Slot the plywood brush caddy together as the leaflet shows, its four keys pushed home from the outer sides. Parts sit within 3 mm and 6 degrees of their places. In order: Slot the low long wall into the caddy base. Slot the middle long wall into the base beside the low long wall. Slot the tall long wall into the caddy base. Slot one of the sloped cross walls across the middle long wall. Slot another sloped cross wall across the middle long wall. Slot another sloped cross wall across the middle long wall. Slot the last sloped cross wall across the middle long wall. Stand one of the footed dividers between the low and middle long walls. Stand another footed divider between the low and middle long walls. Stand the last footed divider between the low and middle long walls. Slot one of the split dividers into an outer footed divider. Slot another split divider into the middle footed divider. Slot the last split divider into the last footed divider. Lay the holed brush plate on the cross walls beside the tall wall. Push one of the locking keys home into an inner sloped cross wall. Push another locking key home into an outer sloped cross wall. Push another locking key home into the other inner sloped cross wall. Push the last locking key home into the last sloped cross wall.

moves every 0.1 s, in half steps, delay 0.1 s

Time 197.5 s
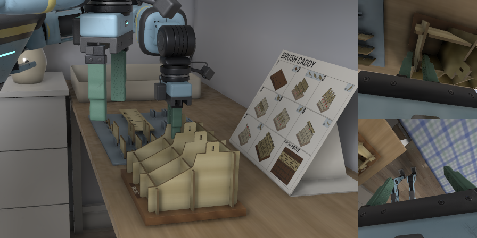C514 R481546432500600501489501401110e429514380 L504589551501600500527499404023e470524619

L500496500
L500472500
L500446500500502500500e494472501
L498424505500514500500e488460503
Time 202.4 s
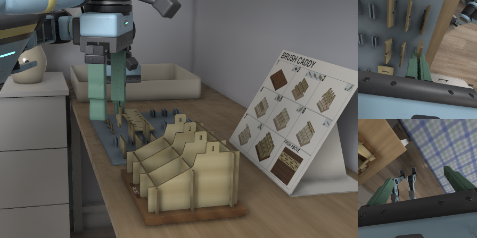C514 R481546432500600501489501401110e429514380 L469586596502600499404501472003e422535655

L539482403e616456455
L539488403
L537492404
L537490404
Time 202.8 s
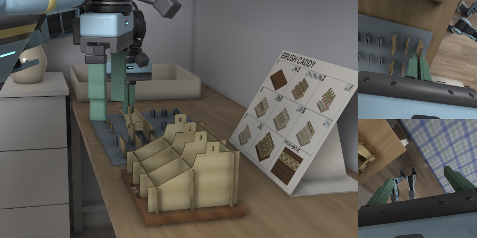C514 R481546432500600501489501401110e429514381 L477582575501600500404501472003e447526643

L537486404500500500500e590466423
L538486401
L538488401500502500500
L537490404
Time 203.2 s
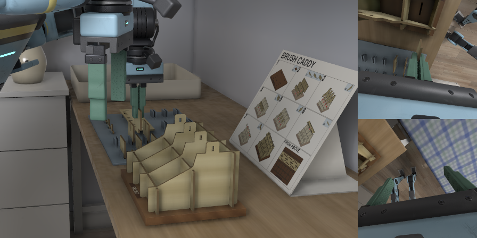C514 R481546432500600501489501401110e429514381 L483580556501600500404501472003e461521630

L537492404
L537492404e550486408
L537494404e543484403
L539496403
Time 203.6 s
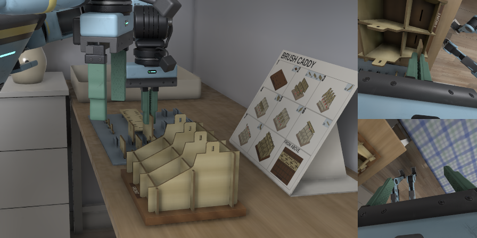C514 R481546432500600501489501401110e429514381 L491578535500600500404500473003e474518610

L538498401
L537498404500500500500
L536500406
L529514425e511506420
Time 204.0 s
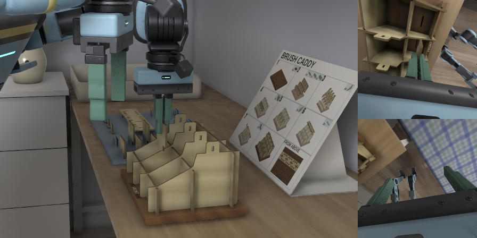C514 R481546432500600501489501401110e429514381 L499577514500600501404500472003e481518588

L520528449
L511532477
L505530496
L501518502
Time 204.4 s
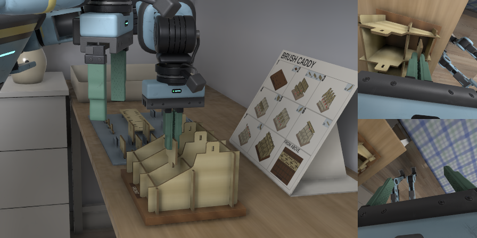C514 R481546432500600501489501401110e429514380 L504582501500600501404500473003e483522575

hold
hold
hold
L495508498497502499500
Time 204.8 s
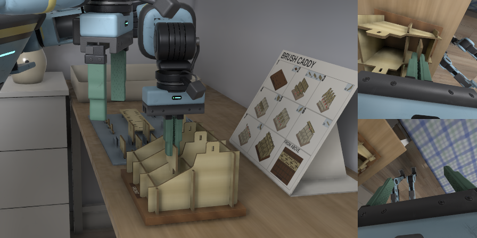C514 R481546432500600501489501401110e429514380 L504584501500600500404500473003e483522575

L489514496
L492518497
L497522499499500498500
L500534500
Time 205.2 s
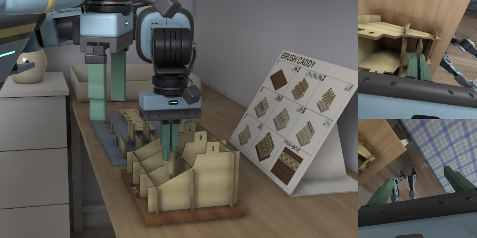C514 R481546432500600501489501401110e429514380 L502588501501600499404501473003e483524575

L500544500
L500548500
L500546500e502516495
L500534500e502514495
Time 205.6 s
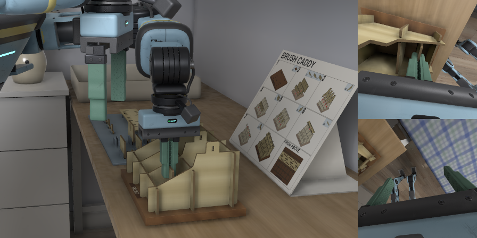C514 R481546432500600501489501401110e429514380 L502598501501600499404501473003e484529575

L500524500e501510497
L500522500
L500522500
L500516500
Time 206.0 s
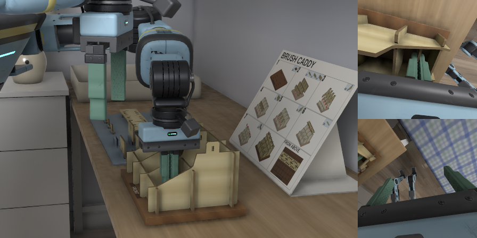C514 R481546432500600501489501401110e429514380 L502602501501600499404501473003e484531574

hold
hold
L500504500500500500515
hold
hold
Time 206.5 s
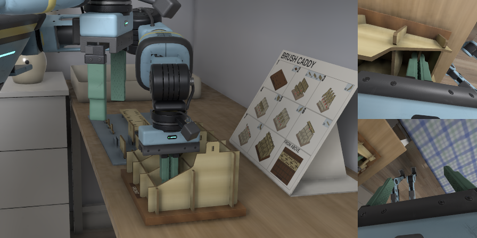C514 R481546432500600501489501401110e429514380 L502603501501600499404501473007e484532574

hold
L500484500
L500458500
L500432504
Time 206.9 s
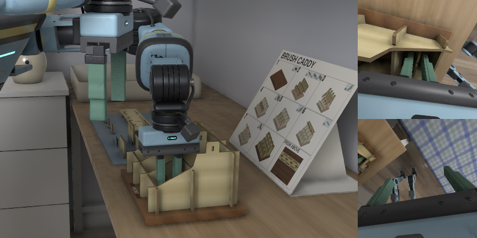C514 R481546432500600501489501401110e429514380 L502602501501600499404501473018e484531574

L497410512
Re500500500 L491420537e491452542
L481452573e486464575
L475482598e481482597
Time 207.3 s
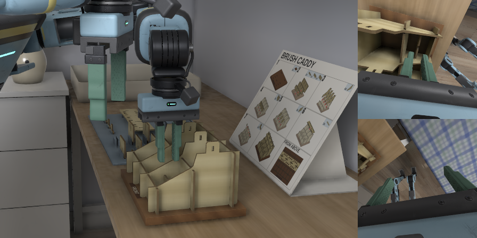C514 R481546432500600501489501401110e429514380 L501586505502600499404501473018e483523580

L473494607
L472498606501500502500
L472500606
L472502606e453500599
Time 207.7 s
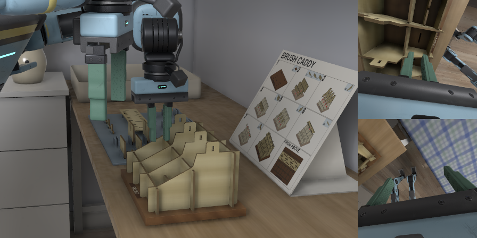C514 R481546432500600501489501401110e429515381 L496583527502600499404501473018e478521602

L471504608
L472504606
L473506607501498502500
L472506606e427514580
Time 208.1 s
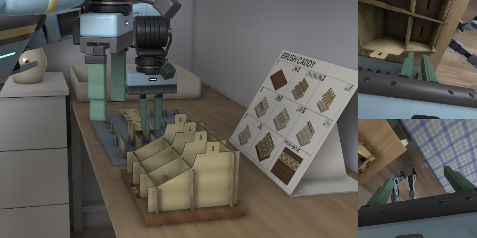C514 R481546432500600501489501401110e429515380 L490584550502600499404501473018e466522624

L472508606e419516577
L472510606503500501500e413522574
L470510607e406526568
L472508606501500502500
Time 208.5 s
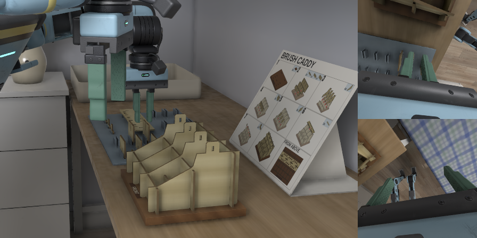C514 R481546432500600501489501401110e429514380 L484586573501600499404501473018e449527642

L474508605501500502500
L472510606
L472510606
L476520591
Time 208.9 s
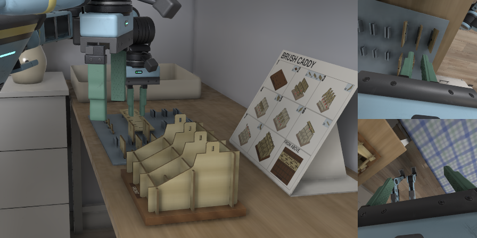C514 R481546432500600501489501401110e429514380 L478588596500600499404500473018e427533653

L482536561
L490536536
L497518512
hold
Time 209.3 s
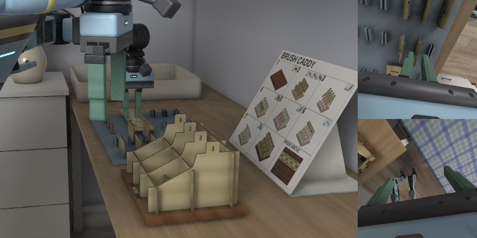C514 R481546432500600501489501401110e429514380 L475594611500600500404500473018e413538657

hold
L500500500
L500510500
L498526501
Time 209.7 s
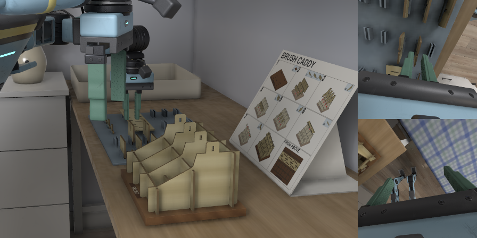C514 R481546432500600501489501401110e429514380 L475594611500600500404500473018e413538657

L498538501
L500540500499500498500
L500530500
L500514500
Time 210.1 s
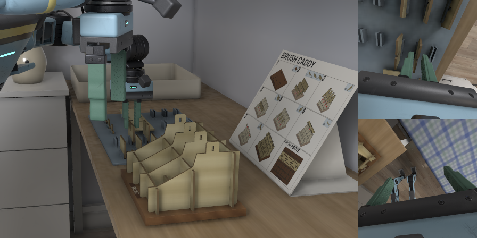C514 R481546432500600501489501401110e429514380 L475601611501600500404501473018e413538657

hold
hold
L500500500500500500482
hold
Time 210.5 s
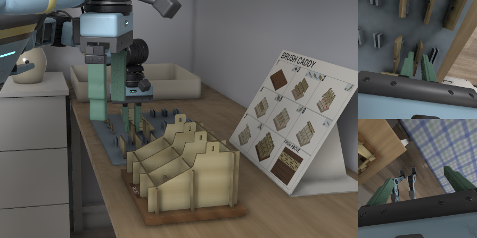C514 R481546432500600501489501401110e429514380 L475603611501600500404501473017e413538657

hold
hold
L500484500
L500458500
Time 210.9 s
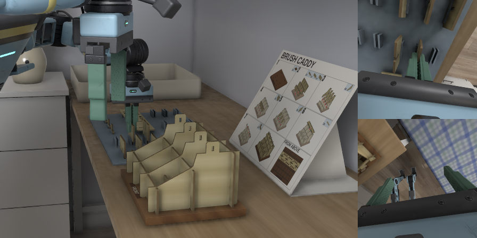C514 R481546432500600501489501401110e429514380 L475603611501600500404501473003e413538657

L504438485
L512430459
L520438433
Re500502500 L524450414e587468479
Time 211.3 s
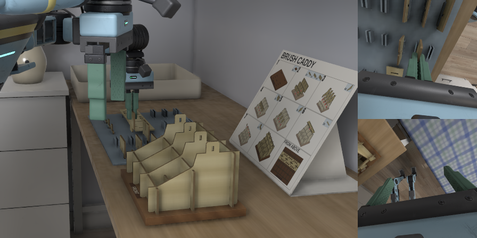C514 R481546432500600501489501401110e429514381 L475591607501600500404501472003e416537656

L527466401e599460467
L530474398
L527482397
L527486397
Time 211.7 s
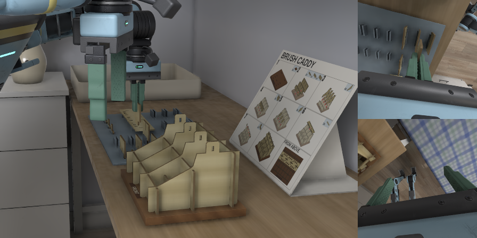C514 R481546432500600501489501401110e429515380 L481583587501600500404501473003e436529649

L529486396500500500500e594466432
L528482394e590466423
L529482396e578468422
L529484396e573476415
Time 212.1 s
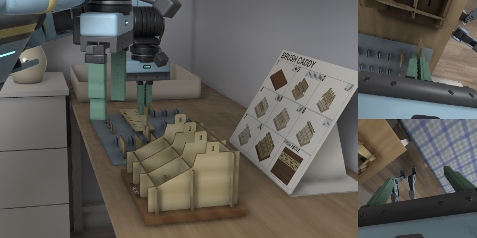C514 R482546432500600501489501401110e429514381 L487579564500600501404501473003e457522634

L529488396e566478410
L528494394e560484406
L528498394e553490405
L528498394e547496401
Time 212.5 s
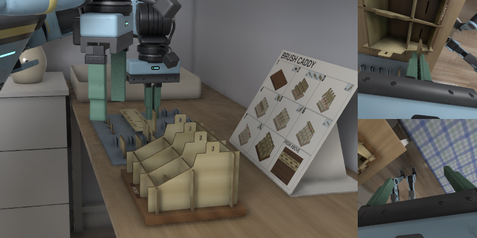C514 R481546432500600501489501401110e429515381 L493577538500600501404500473003e474517609

L523510408e537504410
L519526427500500500500e526512433
L513534457e516514455
L505534482
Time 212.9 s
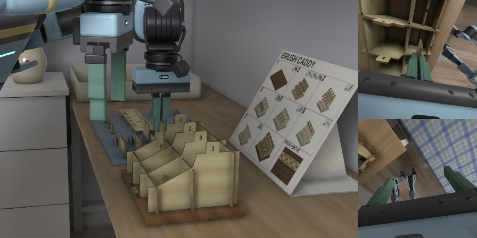C514 R481546432500600501489501401110e429515380 L498580520500600501404500473003e480519593

L501524497
hold
hold
hold
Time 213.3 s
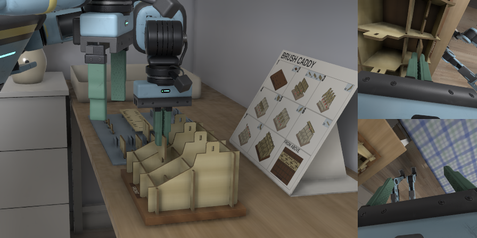C514 R481546432500600501489501401110e429515381 L498584519500600501404500473003e480520593

L498506501497502499500
L496514502
L496518502
L498520501499500498500
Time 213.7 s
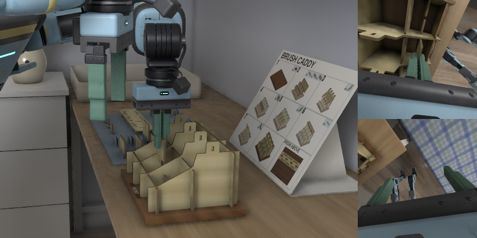C514 R481546432500600501489501401110e429515380 L497587519500600499404500473003e481522594

L500532500
L500546500
L500550500
L500546500e504518494
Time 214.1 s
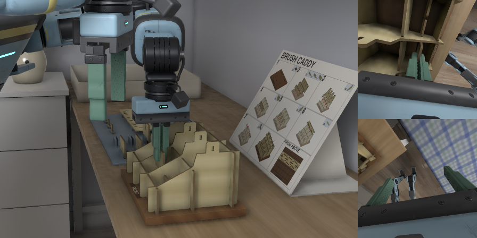C514 R481546432500600501489501401110e429515380 L497594519501600499404501473003e481525594

L500534500
L500524500
L498522501
L500522500
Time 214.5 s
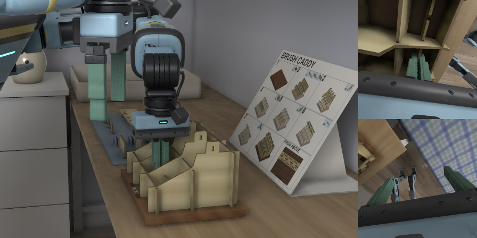C514 R481546432500600501489501401110e429514380 L497601519501600499404501473003e482528593

L500516500
hold
hold
L500504500500500500515
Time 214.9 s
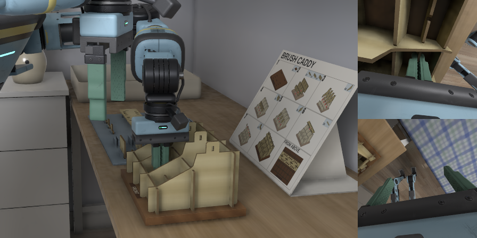C514 R481546432500600501489501401110e429514380 L497603519501600499404501473003e482530592

hold
hold
hold
L500484500
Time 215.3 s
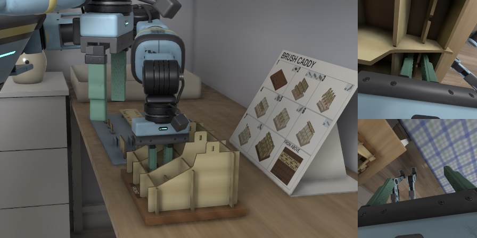C514 R481546432500600501489501401110e429514380 L497604519501600499404501473018e482530592

L500458500
L497432504
Re500500500 L496414511e488452517
L487422535e482456537
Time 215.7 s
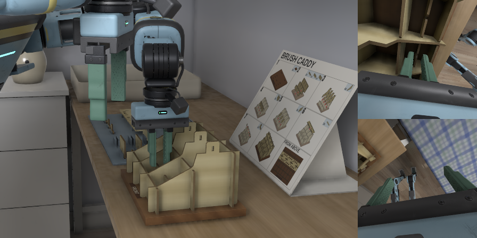C514 R481546432500600501489501401110e429515380 L497590520501600499404501473018e481523595

L474454567e472474568
L467484590501500502500e464490588
L469496598e457502593
L474502600e450506592
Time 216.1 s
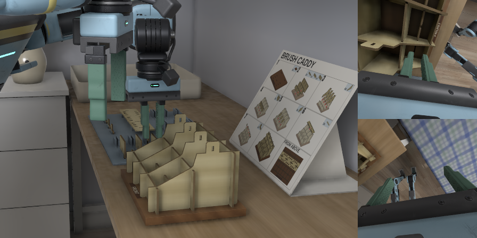C514 R481546432500600501489501401110e429514380 L491584538501600499404501473018e473520612

L479504602
L482506603
L486504603
L491506604501500502500
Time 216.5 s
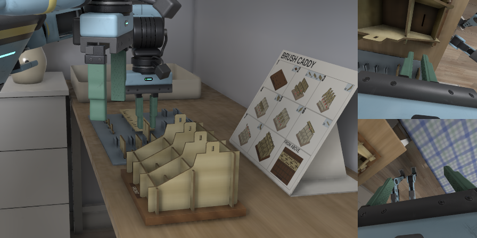C514 R481546432500600501489501401110e429515380 L487585557501600499404501474018e463522627

L493508605e425518566
L496510605e420518561
L498508605e421518552
L497508603
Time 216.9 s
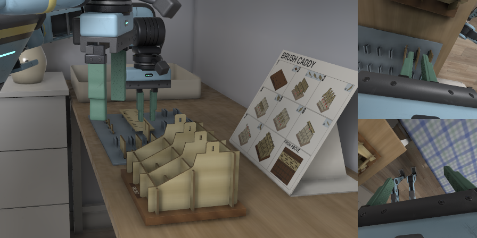C514 R481546432500600501489501401110e429514380 L487587580501600499404500474018e447527643

L497506603501498502500
L495506604
L493508605
L492520587
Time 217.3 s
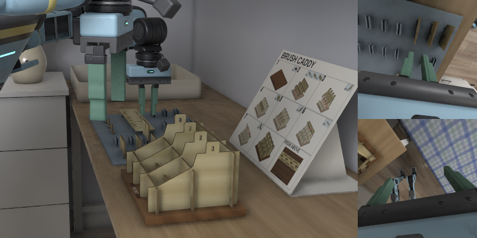C514 R481546432500600501489501401110e429514380 L486589605500600499404500473018e426534654

L495536560
L497536532
L499518512
hold
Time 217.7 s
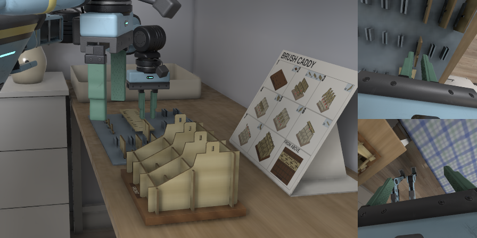C514 R481546432500600501489501401110e429514380 L485595614500600499404499473018e421536655

hold
hold
L499518498502500499500
L497534499501500497500
L496540500
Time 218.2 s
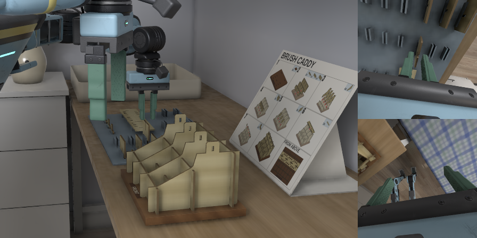C514 R481546432500600501489501401110e429514380 L485596614500600500404500473018e421536655

L498536501
L500522500
hold
hold
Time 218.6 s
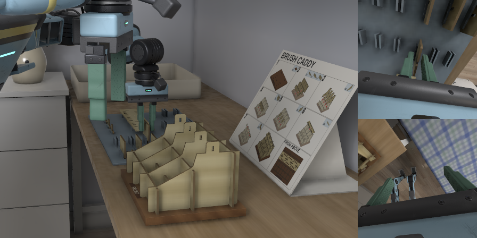C514 R481546432500600501489501401110e429514380 L485603614501600500404501473018e420537655

L498500501500500500482
hold
L500500500
hold
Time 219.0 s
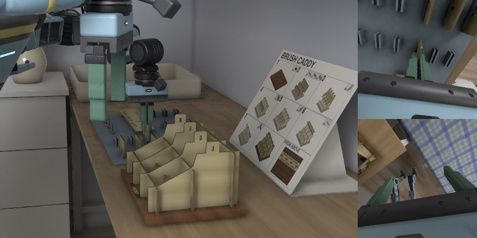C514 R481546432500600501489501401110e429514380 L485603614501600500404501473003e420537655

L500496500
L500472500
L502448495
L504434471
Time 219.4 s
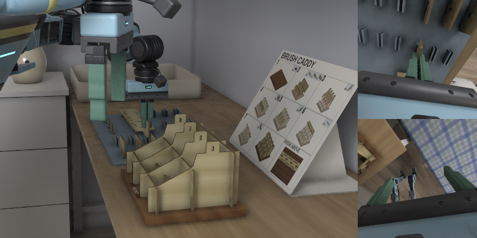C514 R481546432500600501489501401110e429514380 L485599614501600500404501473003e420537655

L508434446
L508446423e554474484
Re497496499 L511460409e569468477
L512472402e574468470
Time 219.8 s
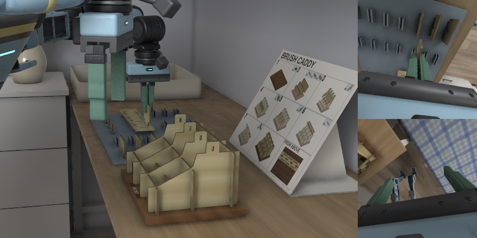C514 R481546432500600501489501401110e429514380 L486586601501600500404501473003e427533653

L511478400e579470461
L513480399500500500500e582470453
L512482397e581468447
L512482397e578466440
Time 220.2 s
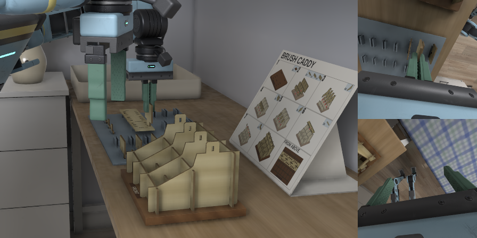C514 R481546432500600501489501401110e429514381 L488581576501600501404501473003e448525642

L511480400
L511480400
L511484400500502500500
L512490397e564480415
